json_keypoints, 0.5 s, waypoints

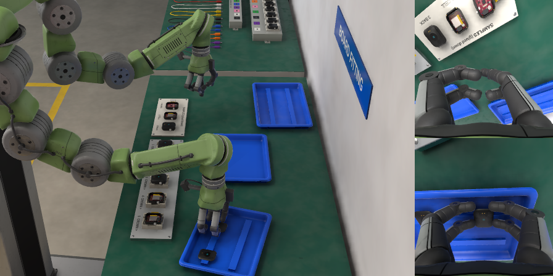R 566 -156 807, 1 0 -100, 18 98 0, 20, tips 18 -20 129, 18 15 127, -18 23 130, -18 -24 130. L 463 413 900, 0 0 -100, 41 91 0, 0, tips 0 0 147, 18 -11 108, -18 -11 108, -18 12 108. Base. Camera 687 -1335 1883, -10 83 -55, 99 11 0
{"right": {"points": [565.3, -155.3, 927.2, 562.7, -175.2, 807.2, 569.9, -136.3, 807.1], "thumb": [18.4, -20.2, 128.6], "index": [18.4, 15.3, 127.5], "middle": [-18.4, 22.6, 130.4], "ring": [-18.4, -23.7, 130.4]}, "left": {"points": [462.9, 412.7, 1019.7, 467.2, 422.0, 899.7, 459.0, 403.8, 899.6], "thumb": [0.2, -0.4, 147.0], "index": [18.4, -11.4, 108.2], "middle": [-18.4, -11.2, 108.2], "ring": [-18.4, 11.5, 108.1]}, "base": [0.0, 0.0, 0.000]}

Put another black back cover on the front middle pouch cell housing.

{"right": {"points": [564.1, -155.2, 960.6, 560.5, -177.7, 840.6, 568.7, -133.4, 840.5], "thumb": [18.4, -20.6, 130.4], "index": [18.4, 20.5, 130.3], "middle": [-18.4, 20.6, 130.8], "ring": [-18.4, -20.6, 130.4]}, "left": {"points": [462.8, 412.9, 1019.8, 467.1, 422.2, 899.8, 458.8, 403.9, 899.8], "thumb": [0.4, 0.5, 146.9], "index": [18.4, -11.5, 108.4], "middle": [-18.4, -11.1, 107.9], "ring": [-18.4, 11.6, 108.1]}, "base": [0.2, -0.1, 0.000]}
